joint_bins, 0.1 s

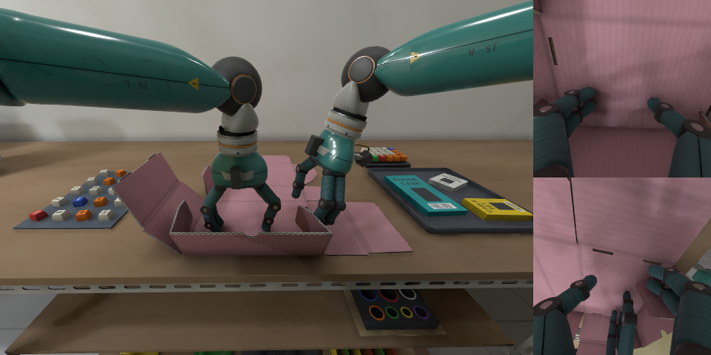R joints 78 41 -77 76 -84 66 31, 516 -75 43, -3 30 -95, -96 -27 -6, 70, tips 0 -44 144, 12 43 145, -12 42 146. L joints 77 28 -73 75 -105 82 -28, 490 46 18, 0 1 -100, -1 -100 -1, 73, tips 0 44 145, 12 -46 146, -12 -46 146. Torso joints 487. Base. Head 0 28. Camera 197 0 272, 88 0 -47, 0 -100 0

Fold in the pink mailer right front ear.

128 124 127 127 129 129 130 140 128 128 128 128 128 128 128 128 128 128 128 128 128 128 128 128 153 128 128 128 128 128 128 128 128 128 128 128 128 128 128 128
